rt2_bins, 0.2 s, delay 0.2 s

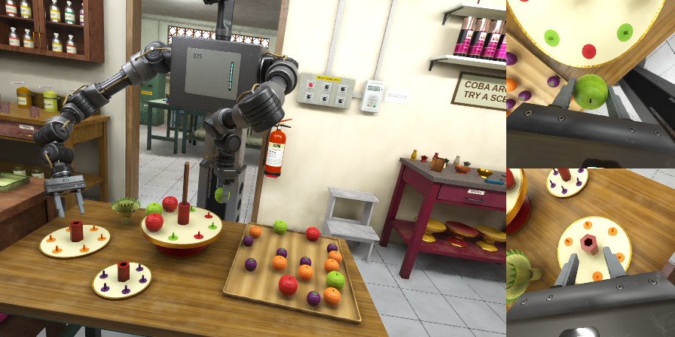R 501 -298 90, 32 56 -77, 86 -50 0, 46. L 256 130 157, 0 0 -100, -78 -62 0, 53. Base. Camera 1208 440 578, -94 -20 -29, -25 96 13

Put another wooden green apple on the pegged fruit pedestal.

0 128 128 128 128 128 128 148 137 100 123 128 128 128 155 128 128 128
